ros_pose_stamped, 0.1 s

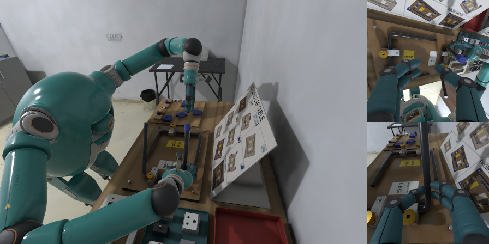R 548 -154 74, 2 87 -49, 100 -2 1, 7, tips 0 -12 145, 12 12 146, -12 12 146. L 534 39 206, 0 -45 -89, 10 -89 45, 28, tips 0 23 146, 12 -22 146, -12 -22 147. Base. Camera 647 -591 563, -18 82 -55, 98 19 -4
right_pose: {position: {x: 0.5478, y: -0.1540, z: 0.0736}, orientation: {x: -0.616, y: -0.606, z: -0.361, w: 0.350}}
right_gripper: {position: 0.0071}
right_thumb: {thumb_x: 0.0000, thumb_y: -0.0123, thumb_z: 0.1447}
right_index: {index_x: 0.0115, index_y: 0.0117, index_z: 0.1460}
right_middle: {middle_x: -0.0115, middle_y: 0.0121, middle_z: 0.1461}
left_pose: {position: {x: 0.5338, y: 0.0387, z: 0.2063}, orientation: {x: 0.972, y: 0.048, z: -0.013, w: 0.232}}
left_gripper: {position: 0.0278}
left_thumb: {thumb_x: 0.0000, thumb_y: 0.0230, thumb_z: 0.1455}
left_index: {index_x: 0.0115, index_y: -0.0218, index_z: 0.1461}
left_middle: {middle_x: -0.0115, middle_y: -0.0221, middle_z: 0.1468}
base: {forward: 0.0000, left: 0.0000, turn_left: 0.000}

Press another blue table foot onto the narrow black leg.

right_pose: {position: {x: 0.5471, y: -0.1539, z: 0.0743}, orientation: {x: -0.616, y: -0.606, z: -0.360, w: 0.350}}
right_gripper: {position: 0.0000}
right_thumb: {thumb_x: 0.0000, thumb_y: 0.0082, thumb_z: 0.1342}
right_index: {index_x: 0.0115, index_y: -0.0057, index_z: 0.1378}
right_middle: {middle_x: -0.0115, middle_y: -0.0040, middle_z: 0.1389}
left_pose: {position: {x: 0.5258, y: 0.0895, z: 0.1942}, orientation: {x: 0.976, y: 0.082, z: -0.021, w: 0.201}}
left_gripper: {position: 0.0280}
left_thumb: {thumb_x: 0.0000, thumb_y: 0.0234, thumb_z: 0.1449}
left_index: {index_x: 0.0115, index_y: -0.0225, index_z: 0.1463}
left_middle: {middle_x: -0.0115, middle_y: -0.0227, middle_z: 0.1462}
